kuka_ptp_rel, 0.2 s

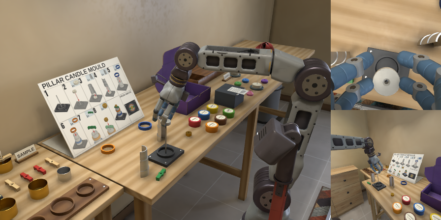R joints -20 -13 103 -2 70 98, 668 129 161, 34 9 -94, 22 -98 -1, 27, tips 18 -22 147, 18 22 147, -18 24 147, -18 -23 147. Torso joints 34. Base. Camera 55 976 695, 52 -74 -43, -82 -58 0

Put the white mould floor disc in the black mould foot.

PTP_REL {A1 -0.07, A2 -0.21, A3 1.10, A4 -0.04, A5 -0.89, A6 0.10}
GRIP(27.5)
